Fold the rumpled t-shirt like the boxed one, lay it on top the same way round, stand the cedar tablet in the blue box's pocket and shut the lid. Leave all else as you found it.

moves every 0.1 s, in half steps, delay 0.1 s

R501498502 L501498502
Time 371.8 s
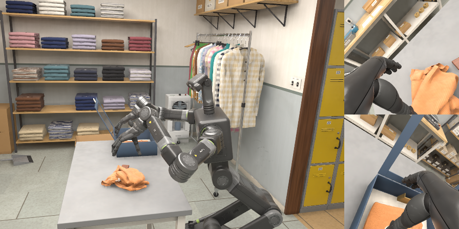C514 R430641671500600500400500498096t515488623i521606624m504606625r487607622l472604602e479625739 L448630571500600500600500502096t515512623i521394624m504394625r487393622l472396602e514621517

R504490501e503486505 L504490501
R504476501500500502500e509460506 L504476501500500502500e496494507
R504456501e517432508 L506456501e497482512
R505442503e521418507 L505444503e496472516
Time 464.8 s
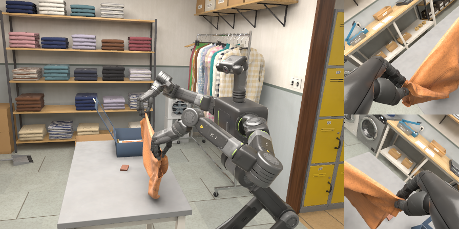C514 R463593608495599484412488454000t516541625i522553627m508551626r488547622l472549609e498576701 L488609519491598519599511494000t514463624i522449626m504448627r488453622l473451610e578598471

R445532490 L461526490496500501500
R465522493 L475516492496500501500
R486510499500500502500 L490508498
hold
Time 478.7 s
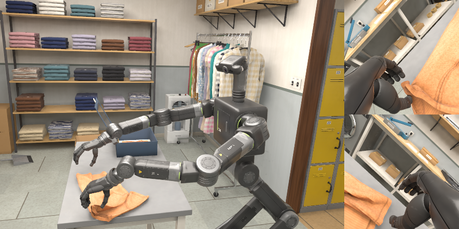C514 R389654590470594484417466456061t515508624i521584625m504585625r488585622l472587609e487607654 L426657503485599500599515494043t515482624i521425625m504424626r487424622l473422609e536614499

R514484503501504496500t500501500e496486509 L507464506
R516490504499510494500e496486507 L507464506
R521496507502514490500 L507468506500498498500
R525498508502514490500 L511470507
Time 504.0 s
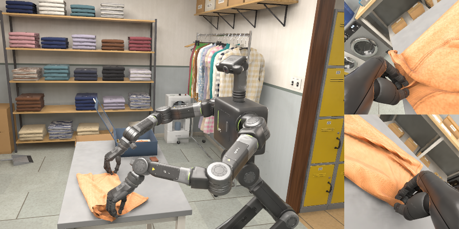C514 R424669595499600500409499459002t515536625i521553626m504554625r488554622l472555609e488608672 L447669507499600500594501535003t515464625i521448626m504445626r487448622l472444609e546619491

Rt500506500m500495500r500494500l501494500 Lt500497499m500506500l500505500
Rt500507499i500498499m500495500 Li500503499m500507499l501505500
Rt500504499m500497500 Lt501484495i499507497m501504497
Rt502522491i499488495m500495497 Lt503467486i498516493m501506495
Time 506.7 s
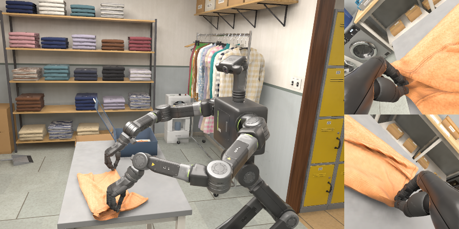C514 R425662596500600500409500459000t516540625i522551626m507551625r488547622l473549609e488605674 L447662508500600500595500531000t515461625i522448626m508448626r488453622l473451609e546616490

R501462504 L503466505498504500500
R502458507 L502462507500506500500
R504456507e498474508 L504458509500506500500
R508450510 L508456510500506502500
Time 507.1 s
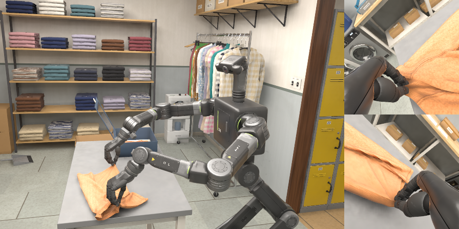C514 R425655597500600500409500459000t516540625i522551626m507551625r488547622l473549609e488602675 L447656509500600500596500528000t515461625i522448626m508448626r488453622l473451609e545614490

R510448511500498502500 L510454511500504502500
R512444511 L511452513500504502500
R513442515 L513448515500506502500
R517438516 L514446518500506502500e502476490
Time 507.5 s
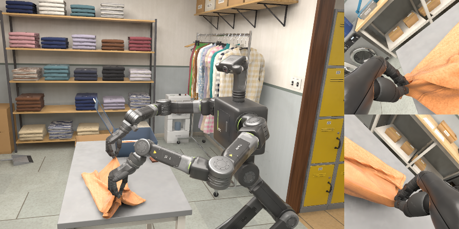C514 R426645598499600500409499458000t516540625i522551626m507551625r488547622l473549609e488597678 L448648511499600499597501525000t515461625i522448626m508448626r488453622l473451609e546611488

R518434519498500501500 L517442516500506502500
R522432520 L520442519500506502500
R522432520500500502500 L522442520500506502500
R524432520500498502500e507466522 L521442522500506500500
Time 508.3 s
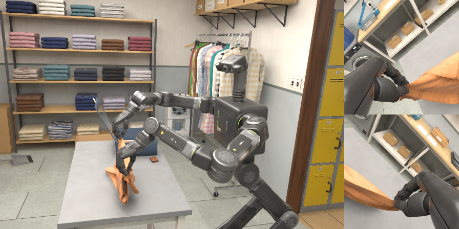C514 R434620606497600498410497458000t516540625i522551626m507551625r488547622l473549609e490587687 L455626518496600499598504517000t515461625i522448626m508448626r488453622l473452609e547603485

R524436518 L524444520500506502500
R524440520500498500500 L524448520500506502500
R526442519500498502500 L522450518
R527444517500498502500 L524450518500504500500
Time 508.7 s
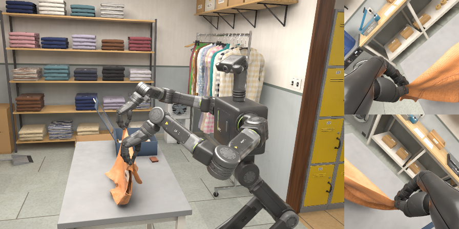C514 R438609609496600498410495457000t516540625i522551626m507551625r488547622l473549609e492582691 L460616522495600499599505513000t515461625i522448626m508448626r488453622l473452609e547599484

R527442517e509472513 L524448518500506502500
R527444517500498500500e511472515 L526452519
R527444517500498502500e511474515 L527450517501506502500
R529448517e509482515 L529454517
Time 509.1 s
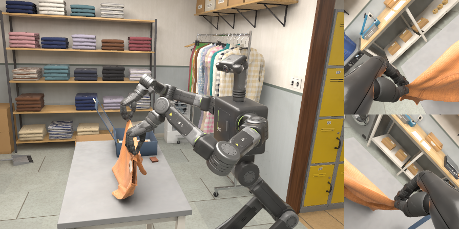C514 R443598612495600498410494456000t516540625i522551626m507550625r488547622l473549609e494577694 L464607525494600499599506511000t515461625i522448626m508448626r488453622l473452609e547595484

R529448517498498501500e510482511 L529454517500504502500
R529448515e511480513 L529456517500504500500
R529450515 L529456515500506500500
R529450515500498500500 L529456515
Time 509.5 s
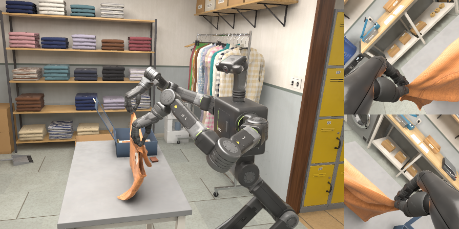C514 R448589615494600497411493455000t516540625i522551626m507550625r488547622l473549609e496573697 L469599528493600499599507508000t515461625i522448626m508448626r488453622l473452609e547592484

R529452515500498502500 L531458516500504502500e502474499
R529454515 L531460518500504502500
R529456515 L529462515500504502500
R532456514500498500500 L529462515500504500500
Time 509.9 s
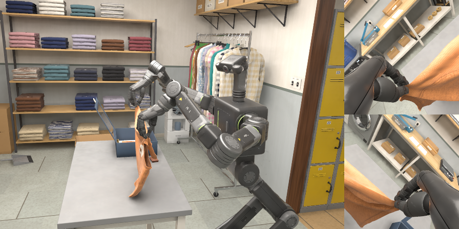C514 R453580618493600496411492455000t516540625i522551626m507550625r488547622l473549609e498570699 L474591531492600499600508505000t515461625i522448626m508448626r488453622l473452609e547588483

R530460513 L530462513500504502500
R530462513500498502500 L530466513500504502500
R528462513 L530466513500504502500
R528462513 L528468513500504500500
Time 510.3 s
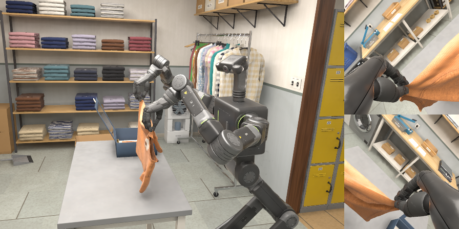C514 R458573620492600496412491454000t516540625i522551626m507550625r488547622l473549609e499567700 L480585534491600499600509502000t515461625i522448626m508448626r488453622l473452609e547585483

R526466513 L526470513500504500500
R526468513500498500500 L526472513500504500500
R524472510 L524474512
R517480506 L517482508
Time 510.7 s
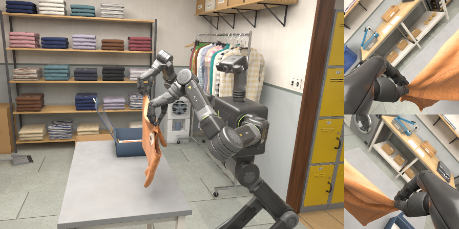C514 R463566623492600496412491453000t516540625i522551626m507550625r488547622l473549609e501564701 L484579536491600499600509500000t515461625i522448626m508448626r488453622l473452609e547582484

R508490502500500502500
hold
hold
hold
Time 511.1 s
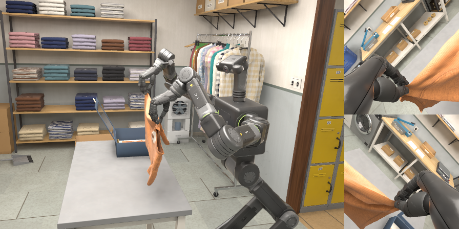C514 R464565623491600496412490453000t516540625i522551626m507550625r488547622l473549609e501563701 L486578537491600499600509499000t515461625i522448626m508448626r488453622l473451609e547580484

hold
hold
hold
hold
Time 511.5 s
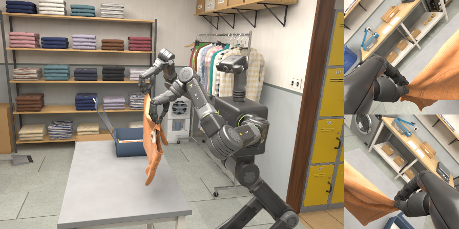C514 R464565623491600496412490453000t516540625i522551626m507550625r488547622l473549609e501563701 L486578537491600500600509499000t515461625i522448626m508448626r488453622l473452609e547580484

hold
hold
hold
R504498501
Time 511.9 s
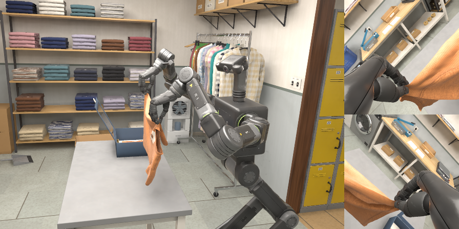C514 R464565623491600496412490453000t516540625i522551626m507550625r488547622l473549609e501563701 L485578537491600500600509499000t515461625i522448626m508448626r488453622l473452609e547580484

hold
hold
hold
hold
hold
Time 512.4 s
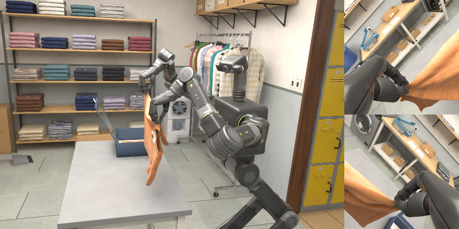C514 R464565623491600496412490453000t516540625i522551626m507550625r488547622l473549609e501563701 L486578537491600500600509499000t515461625i522448626m508448626r488453622l473452609e547580484

hold
hold
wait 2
R516504504 L516504504e517494488
R527512507500502498500 L528512505e529488482
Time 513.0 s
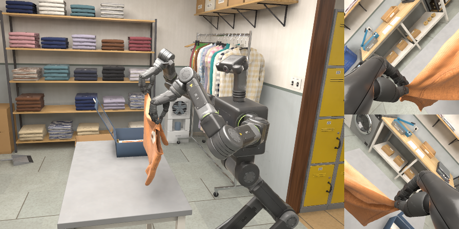C514 R464565623491600496412490453000t516540625i522551626m507550625r488547622l473549609e501563701 L486578537491600500600509499000t515461625i522448626m508448626r488453622l473451609e547580484

R536518511 L535518507500498500500e529492482
R536518511500502498500e512502517 L537518507500498498500
R533522510501500496500 L533522506501498496500
R529520509501502496500 L530522505501498496500
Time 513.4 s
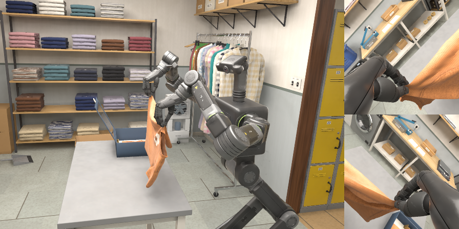C514 R470569625492600496412491454000t516540625i522551626m507550625r488547622l473549609e503564704 L492582538492600499600508500000t515461625i522448626m508448626r488453622l473452609e552579481

R527524507 L528524505500496498500
R525522506502502499500 L525522506500496498500
R521522505503502497500 L521522505
R516522504 L516522504501498496500
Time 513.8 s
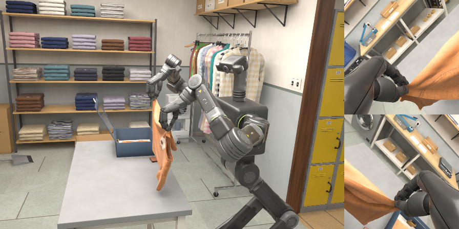C514 R475573626494600497411494455000t516540625i522551626m507550625r488547622l473549609e505566707 L497587539493600500600507503000t515461625i522448626m508448626r488453622l473452609e554581479

R508524502 L508524500
R502524500 L502524500500498498500
R496524499 L498524500
R494524499 L496524499
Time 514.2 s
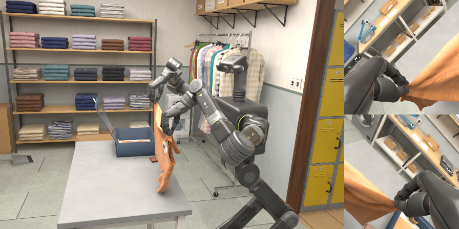C514 R476578627495600498411495455000t516540625i522551626m507550625r488547622l473549609e505568709 L498591539495600500600505504000t515461625i522448626m508448626r488453622l473452609e556583478

R492526498 L494524499
R490526498 L494526499
R486526497 L492526498
R483528496 L488528497
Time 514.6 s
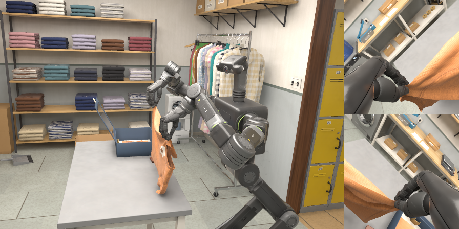C514 R474583626496600498411495455000t516540625i522551626m507550625r488547622l473549609e505570709 L496597539495600500600505504000t515461625i522448626m508448626r488453622l473452609e556586478

R475528494498500501500 L483528496
R467530492497500503500 L475528494
R455532491 L465528491
R448534487499500504500e490512489 L457530489
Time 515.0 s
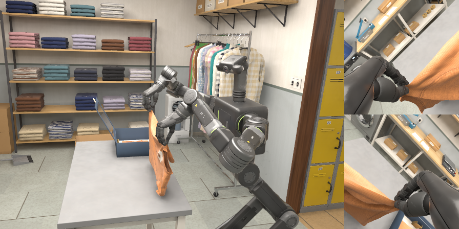C514 R469589625494600497411494455000t516540625i522551626m507550625r488547622l473549609e504574709 L492602538495600500600505504000t515461625i522448626m508448626r488453622l473452609e557589478

R440534485 L451530488
R436534484499500504500 L448530487
R436536484 L448532487
R440536485497502503500 L450534488
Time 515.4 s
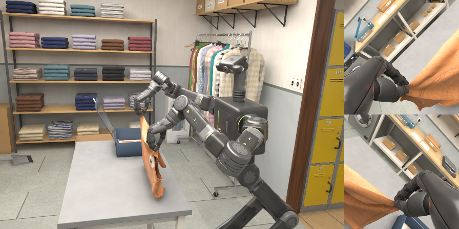C514 R457596622493600496411492455000t516540625i522551626m507550625r488547622l473549609e502577707 L483609535495600500600505504000t515461625i522448626m508448626r488453622l473452609e555593479

R446538487497500505500 L451534488
R448540487 L455534489
R448542487499500506500 L455536489500500502500
R448542487 L453538488
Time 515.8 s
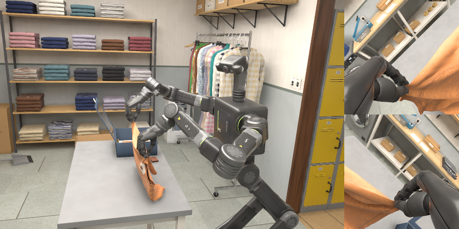C514 R445604619491599495411490455000t516540625i522551626m507550625r488547622l473549609e499581704 L473616533495600500600505504000t515461625i522448626m508448626r488453622l473452609e552597481

R450544488497500505500 L453540488
R450544488e490518483 L455542489
R451544488497500503500e490516483 L455540489500500502500
R451542488499500506500 L455540489
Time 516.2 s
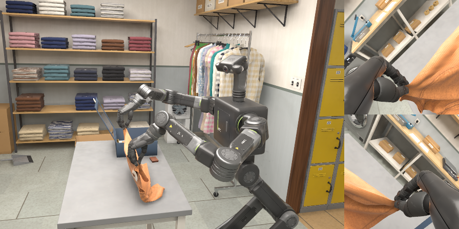C514 R435613616489599494411487456000t516540625i522551626m507550625r488547622l473549609e496586700 L463624531495600500600505504000t515461625i522448626m508448626r488453622l473451609e549600483

R453548488 L455542489
R451544488499500506500 L455540489
R453544488 L457540489500500502500
R455542489497500505500 L457538489
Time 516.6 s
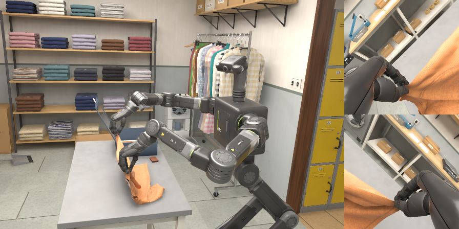C514 R425622614486599493412485456000t516540625i522551626m507550625r488547622l473549609e494589696 L454632529494600500600506504000t515461625i522448626m508448626r488453622l473452609e546604486

R455542489497500505500 L459538490499500504500
R455542489497500505500 L459538490
R457542489497500505500 L461538490501500504500
R457540489496500507500 L459536490501500504500
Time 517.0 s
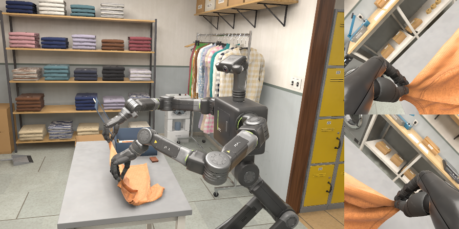C514 R416631612484598491412482456000t516540625i522551626m507550625r488547622l473549609e492594691 L446640526493600500600507504000t515461625i522448626m508448626r488453622l473452609e543607490

R459540490496502507500 L461536490
R459538490498502508500e493518471 L463536491499500504500
R461538490499500506500e491516469 L463534491499500504500
R463536491497500505500e491516469 L465534491499500504500
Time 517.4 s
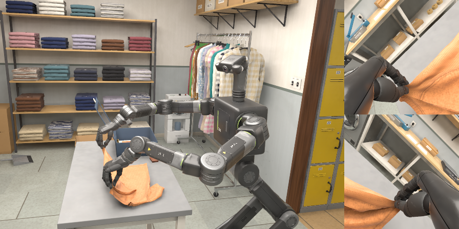C514 R407639610480597490413477457000t516540625i522551626m507550625r488547622l473549609e490599686 L438648525491600500600509504000t515461625i522448626m508448626r488453622l473452609e539610494

R465536491497500505500 L465532491499500504500
R467534494496500507500 L469530492501500504500
R469532492 L471528493501500504500
R471530493499500506500 L473526493499500504500
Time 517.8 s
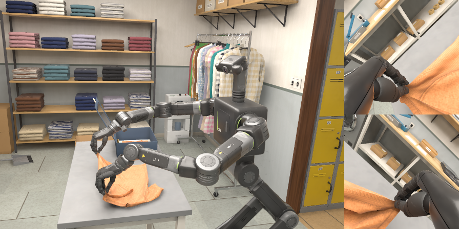C514 R400647608476596488414473457000t516540625i522551626m507550625r488547622l473549609e489602680 L431654523489599500599511504000t515461625i522448626m508448626r488453622l473452609e536613498

R473528493499500506500 L475524494499500504500
R475528494497500505500 L477524494
R477524494 L479522495
R479522495499500504500 L481520495500498502500
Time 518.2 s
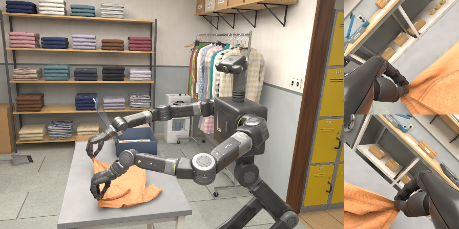C514 R394652606474596486415470457000t516540625i522551626m507550625r488547622l473549609e488605675 L426660522487599500599513503000t515461625i522448626m508448626r488453622l473452609e533615502

R481522495499500504500 L483518496499498504500
R483520496499502504500 L483516496
R484518496499502504500 L484516496
R486518497499500504500 L486514497
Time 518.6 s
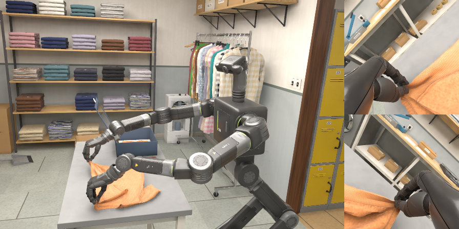C514 R390657605472595486415469458000t516540625i522551626m507550625r488547622l473549609e488608669 L422664521486599499599514504000t515461625i522448626m508448626r488453622l473452609e530616506

R488516497499500504500 L488514497500500502500
R490514498497500503500 L488512497
R494508499
hold
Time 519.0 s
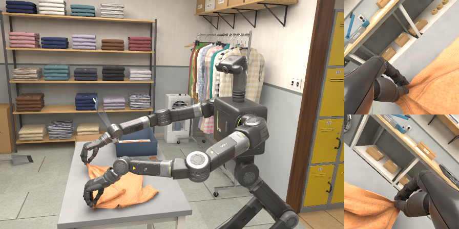C514 R387661605470594485416467458000t516540625i522551626m507550625r488547622l473549609e488610663 L419667520485599499599515504000t515461625i522448626m508448626r488453622l473452609e528616510

hold
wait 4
R504494499
hold
R504494499
